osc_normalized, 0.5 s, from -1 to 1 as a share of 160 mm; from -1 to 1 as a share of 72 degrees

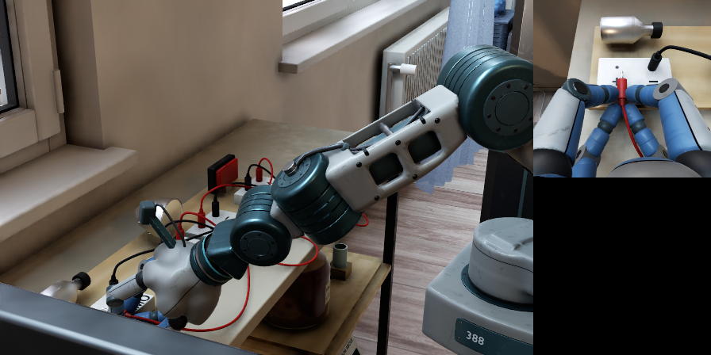R 452 -387 46, 13 -73 -67, -78 34 -52, 13, tips 0 -19 157, 19 0 157, 0 13 155, -13 0 155. Base. Camera 1024 229 576, -76 -53 -37, -57 82 0

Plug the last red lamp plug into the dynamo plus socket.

[-0.005, -0.057, 0.154, 0.223, 0.044, 0.024, 0.87, 0.000, 0.000, 0.000, 0.000, 0.000, 0.000, 0.000, 0.000, 0.000, 0.000, 0.000, 0.000, 0.000, 0.000, 0.000]
